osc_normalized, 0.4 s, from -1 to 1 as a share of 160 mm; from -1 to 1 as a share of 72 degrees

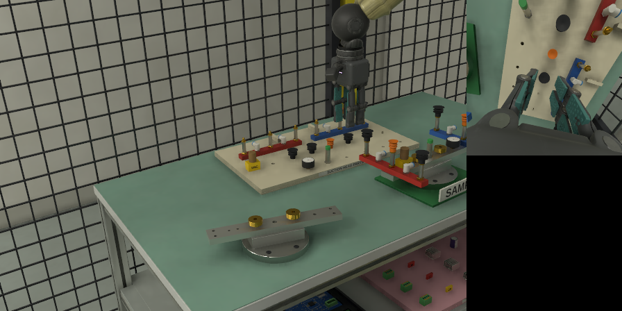R 792 -275 87, 0 -1 -100, 87 -49 0, 35. Base. Camera 298 936 570, 53 -75 -41, -83 -55 -7

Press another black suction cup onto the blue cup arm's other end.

[-0.001, 0.004, -0.118, 0.007, 0.002, 0.000, 0.37, 0.000, 0.000, 0.000]
